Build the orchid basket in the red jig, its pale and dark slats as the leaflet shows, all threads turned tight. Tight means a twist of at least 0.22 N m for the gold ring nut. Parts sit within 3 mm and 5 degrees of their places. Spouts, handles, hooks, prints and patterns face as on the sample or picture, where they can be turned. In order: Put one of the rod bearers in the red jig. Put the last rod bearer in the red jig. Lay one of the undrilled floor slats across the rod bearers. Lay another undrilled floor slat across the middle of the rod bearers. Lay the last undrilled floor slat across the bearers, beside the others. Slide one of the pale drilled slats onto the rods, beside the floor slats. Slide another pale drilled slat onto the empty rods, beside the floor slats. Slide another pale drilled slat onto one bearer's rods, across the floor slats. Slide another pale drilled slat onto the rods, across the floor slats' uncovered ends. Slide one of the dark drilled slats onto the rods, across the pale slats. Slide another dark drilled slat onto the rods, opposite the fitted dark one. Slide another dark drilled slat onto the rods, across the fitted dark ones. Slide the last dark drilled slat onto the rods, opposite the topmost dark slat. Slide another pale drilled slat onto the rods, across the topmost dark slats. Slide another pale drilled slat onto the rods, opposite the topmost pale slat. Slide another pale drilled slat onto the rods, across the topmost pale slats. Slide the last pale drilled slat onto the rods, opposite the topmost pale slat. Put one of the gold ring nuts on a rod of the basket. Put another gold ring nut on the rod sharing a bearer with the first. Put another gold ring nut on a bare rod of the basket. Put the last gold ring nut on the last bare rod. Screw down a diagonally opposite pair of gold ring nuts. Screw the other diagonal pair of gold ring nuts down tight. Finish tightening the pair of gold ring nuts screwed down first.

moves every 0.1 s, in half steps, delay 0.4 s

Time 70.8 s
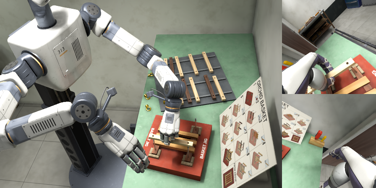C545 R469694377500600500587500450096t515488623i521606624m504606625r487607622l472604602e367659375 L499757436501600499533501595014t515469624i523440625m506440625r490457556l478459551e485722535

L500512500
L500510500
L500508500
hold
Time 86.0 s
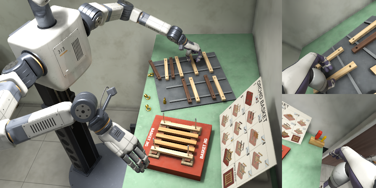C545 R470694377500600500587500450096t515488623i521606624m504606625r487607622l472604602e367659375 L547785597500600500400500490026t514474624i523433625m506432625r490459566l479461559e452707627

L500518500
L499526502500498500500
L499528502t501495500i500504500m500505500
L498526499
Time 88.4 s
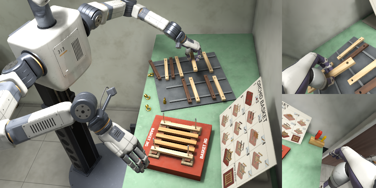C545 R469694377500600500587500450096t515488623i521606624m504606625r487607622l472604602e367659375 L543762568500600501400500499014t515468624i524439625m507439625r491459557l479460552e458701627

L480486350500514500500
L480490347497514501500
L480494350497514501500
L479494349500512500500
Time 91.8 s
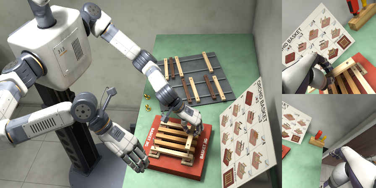C545 R469694377500600500587500450096t515488623i521606624m504606625r487607622l472604602e367659375 L525761445500600501406499533014t515468624i524439625m507439625r490457556l478459551e479727532

L500508500
L500518500
L500532500
L500540500
L500550500
L499552502
L500548500
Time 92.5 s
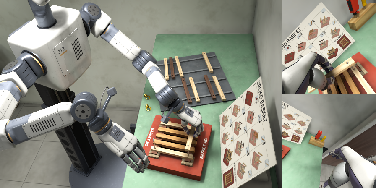C545 R469694377500600500587500450096t515488623i521606624m504606625r487607622l472604602e367659375 L525762445500600501406499533014t515468624i524439625m507439625r490457556l478459551e478728532

L500538500t502486496i499507498m499508497
L500526500t500496499i500502499m500502499
L500516500t500501500i500499500m500499500
Lt500503500i500496500m500496500
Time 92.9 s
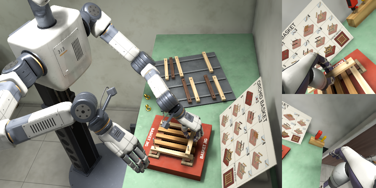C545 R469694377500600500587500450096t515488623i521606624m504606625r487607622l472604602e367659375 L525771445500600502406499533014t515468624i524439625m507439625r490457556l478459551e476730532

L500502500t500504500i500495500m500495500
hold
Lr500501502l500501502
Lr500501504l500501503
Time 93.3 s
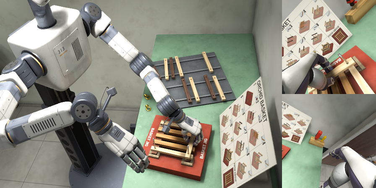C545 R470694377500600500587500450096t515488623i521606624m504606625r487607622l472604602e367659375 L525777445500600501406499533016t515469625i524438625m507438626r490457556l478459551e475731532

Lr500503505l501503504
L500496500r500501506l501501505
L500482500
L501462503r500499503l500500503
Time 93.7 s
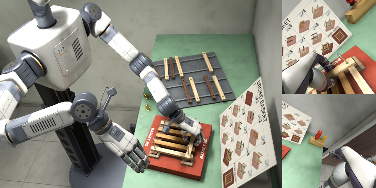C545 R470694377500600500587500450096t515488623i521606624m504606625r487607622l472604602e367659375 L525778445500600501406499533025t515473625i524433625m507433626r490458556l478459551e475732532

L506436510500498500500r500500502
L513418526500494500500t500501500r500500502l500500502e528482519
L530410556500492500500
L545416586500490500500
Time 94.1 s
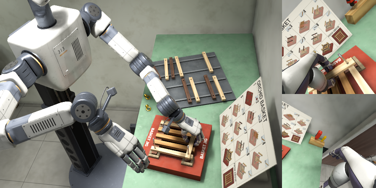C545 R469694377500600500587500450096t515488623i521606624m504606625r487607622l472604602e367659375 L525776445500600501406499533025t515473625i524433625m507433626r490460563l479461557e475731532

L558432612500488500500
L563454622500486500500
L567474631500486500500
L567486631500484500500e515488594
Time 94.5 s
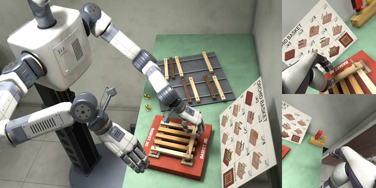C545 R469694377500600500587500450096t515488623i521606624m504606625r487607622l472604602e367659375 L527764448500600501405500531025t515473625i524433625m507433626r490460565l478461559e479729536

L567498631500484500500
L567502631500484500500
L567510631500484500500
L568514630500484500500
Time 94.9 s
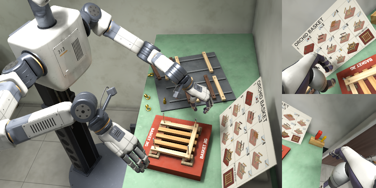C545 R470694377500600500587500450096t515488623i521606624m504606625r487607622l472604602e367659375 L540752473500600501402500521026t515474625i524433625m507433626r490459566l478461560e484727552

L567524629500484500500
L565534628500484500500e491484567
L563550622500484500500
L560564616501486498500
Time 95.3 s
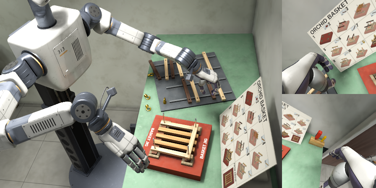C545 R469694377500600500587500450096t515488623i521606624m504606625r487607622l472604602e367659375 L553752498500600500401500511026t515474625i524433625m507433626r490459566l478461560e485725569

L550584598500488500500
L541598581501488498500
L527598553501490498500
L516586528499494497500
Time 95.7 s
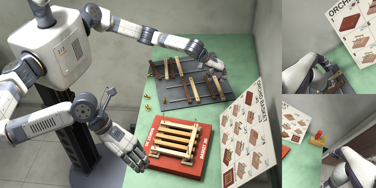C545 R469694377500600500587500450096t515488623i521606624m504606625r487607622l472604602e367659375 L566758523500600500400500500026t515474625i524433625m507433626r490459566l478461560e483722582

L506564510498496499500
L501542503
L498520499
hold
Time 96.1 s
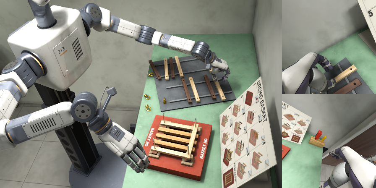C545 R470694377500600500587500450096t515488623i521606624m504606625r487607622l472604602e367659375 L574776540500600501400500492026t515474625i524433625m507433626r490459566l478461560e481724585

hold
L500502500
L500510500
L500518500502498501500
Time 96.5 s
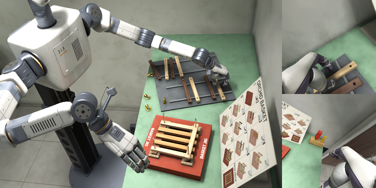C545 R469694377500600500587500450096t515488623i521606624m504606625r487607622l472604602e367659375 L575785541500600500400500491026t515474625i524433625m507433626r490459566l478461560e479727582

L500528500
L501530498t500494500i500505500m500506500
L499528497
L500520500t500494500i500505500m500506500
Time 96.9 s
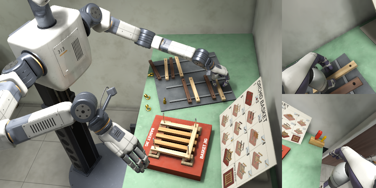C545 R469694377500600500587500450096t515488623i521606624m504606625r487607622l472604602e367659375 L575786541500600500400500490026t515474625i524433625m507433626r490459566l478461560e479727582

L500512500t500495500i500505500m500506500
Lt500499499i500501500m500502499
Lt501491497i499504498m499505497r500500499l500500499
Lt502482494i498507497m499508495r500500497l501500497
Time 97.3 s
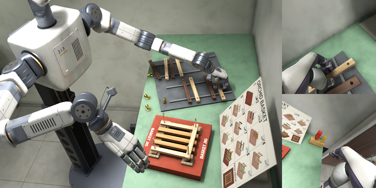C545 R470694377500600500587500450096t515488623i521606624m504606625r487607622l472604602e367659375 L575791541500600500401500490017t515470625i524437625m507438626r490459566l478461560e479728579

Lt503477492i498510497m499511495
L500492500r500500497l501499497
L500476500r500500497l501500497
L497450498500502500500t502479493l500500498
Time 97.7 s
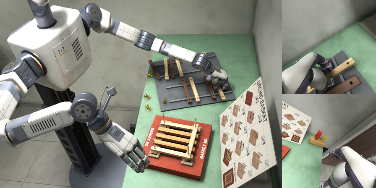C545 R469694377500600500587500450096t515488623i521606624m504606625r487607622l472604602e367659375 L575792541500600500401500490016t515470625i524439625m507439626r490459566l478461560e479728579

L491426492500504500500r500500497l500500498e503480534
L478406478500506500500
L458394457500510500500i498510496r500499497l500499498
L434396434500512500500
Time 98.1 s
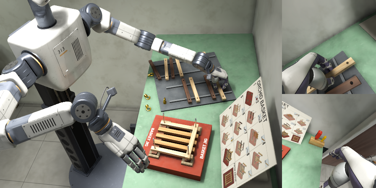C545 R470694377500600500587500450096t515488623i521606624m504606625r487607622l472604602e367659375 L575791541500600501401500490014t515468624i524439625m506439625r490459562l479460556e479728579

L417410420500514500500
L407432409499514502500r499499498l500499498
L401448403499516502500
L397462399501516503500e499514474
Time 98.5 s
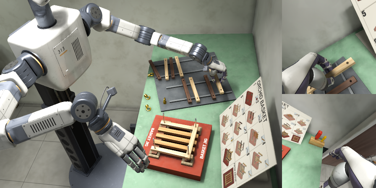C545 R470694377500600500587500450096t515488623i521606624m504606625r487607622l472604602e367659375 L571774537500600501400500494014t515468624i524439625m506439625r490459559l479460553e480725586

L396472396501516503500e500518463
L394480395501516503500e500522452
L393486394499516502500e496528442
L393490394500516500500e496528435
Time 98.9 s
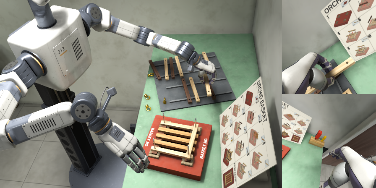C545 R469694377500600500587500450096t515488623i521606624m504606625r487607622l472604602e367659375 L551758518501600500400501505014t515468624i523439625m506439625r490458556l478459551e478726586

L394494395500516500500e493526429
L394498395499516502500
L394500395499516502500
L395500398502514501500
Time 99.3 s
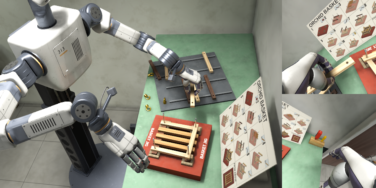C545 R470694377500600500587500450096t515488623i521606624m504606625r487607622l472604602e367659375 L531755498500600501401500515014t515468624i523439625m506439625r490458556l478459551e478730578

L397500399502512501500
L407504409499510502500t501479493r500499500e481512417
L421508422499510502500
L443512444
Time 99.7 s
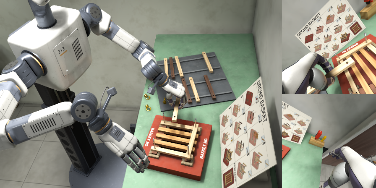C545 R470694377500600500587500450096t515488623i521606624m504606625r487607622l472604602e367659375 L510754478500600500403500525014t515468624i523439625m506439625r490458556l478459551e476735563

L464514466500504500500
L481514485
L492508493
hold
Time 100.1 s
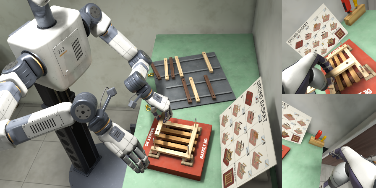C545 R469694377500600500587500450096t515488623i521606624m504606625r487607622l472604602e367659375 L493755461500600501405499532014t514468624i523439625m506439625r490457556l478459551e472738547

hold
hold
L502500501
L501500503
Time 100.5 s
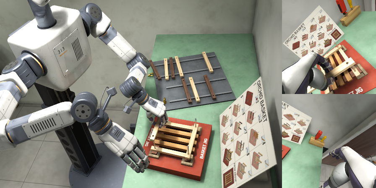C545 R470694377500600500587500450096t515488623i521606624m504606625r487607622l472604602e367659375 L489757457500600501406500533014t514468624i523439625m506439625r490457556l478459551e469739543

L501502503
L499506502
L500508500
L500510500
L500512500
L500514500
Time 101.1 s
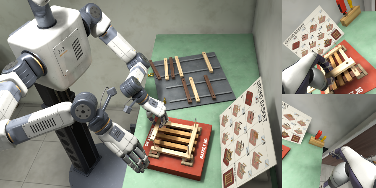C545 R470694377500600500587500450096t515488623i521606624m504606625r487607622l472604602e367659375 L489757458500600501406499533014t514468624i523439625m506439625r490457556l478459551e469739543

L500514500
L500510500
hold
L500500500498500499500
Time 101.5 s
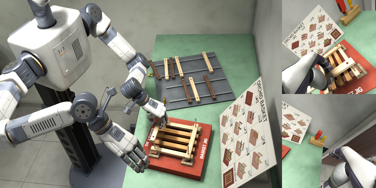C545 R469694377500600500587500450096t515488623i521606624m504606625r487607622l472604602e367659375 L489759458500600501406500533014t514468624i523439625m506439625r490457556l478459551e469740544

hold
hold
L500508500
L500518500
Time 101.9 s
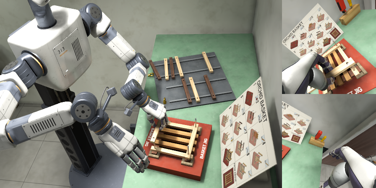C545 R469694377500600500587500450096t515488623i521606624m504606625r487607622l472604602e367659375 L489761458500600501406500533014t514468624i523439625m506439625r490457556l478459551e468740544

L500530500
L502538501
L502548501
L499554502
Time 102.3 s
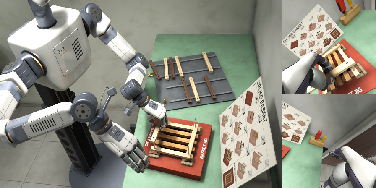C545 R469694377500600500587500450096t515488623i521606624m504606625r487607622l472604602e367659375 L489761458500600500406500533014t514468624i523439625m506439625r490457556l478459551e468741545

L498550499e493506512
L500540500t501484495i499507498m500508497
L500528500t500495498i500502499m500503499
L500516500t500501500i500499500m500499500
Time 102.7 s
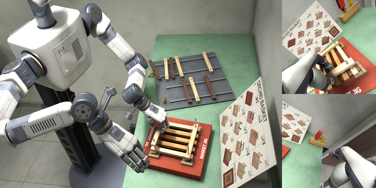C545 R469694377500600500587500450096t515488623i521606624m504606625r487607622l472604602e367659375 L489769458500600500406500533014t514468624i523439625m506439625r490457556l478459551e466742547

L500508500t500503500i500497500m500497500
Lt500504500i500495500m500495500
hold
Li500498500m500497500r500501502l500501501
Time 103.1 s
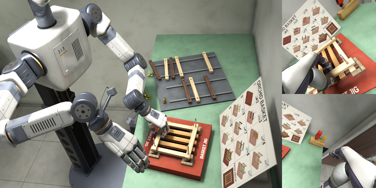C545 R470694377500600500587500450096t515488623i521606624m504606625r487607622l472604602e367659375 L489777458500600500406500533015t514469624i523439625m507439626r490457556l478459551e465743548

Lt501501500r500503503l501503503
L500490500r500502506l501502505
L500476500i500499500r500501504
L502454504r500500503
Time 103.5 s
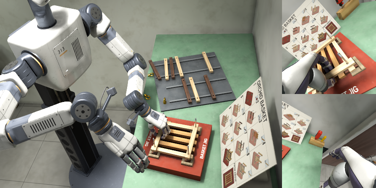C545 R469694377500600500587500450096t515488623i521606624m504606625r487607622l472604602e367659375 L489778458500600500406500533023t514473624i523434625m507434626r490457556l478459551e464744549

L508432509500498500500r500500502l500500502
L525418528500494500500r500500502
L545412554502492501500r500500502l500500502e540476523
L566424578502490501500r500500502e544472548
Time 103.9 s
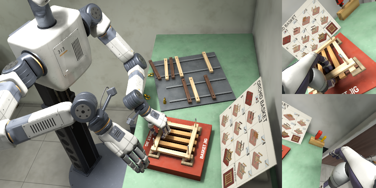C545 R469694377500600500587500450096t515488623i521606624m504606625r487607622l472604602e367659375 L489776458500600500406500533025t515473624i523434625m507433626r490460561l479461555e465743548

L580440593500488500500r500500502l501500502e538474566
L587462601500488500500r500500502e528476579
L588476607500486500500e522476586
L587486606500486500500
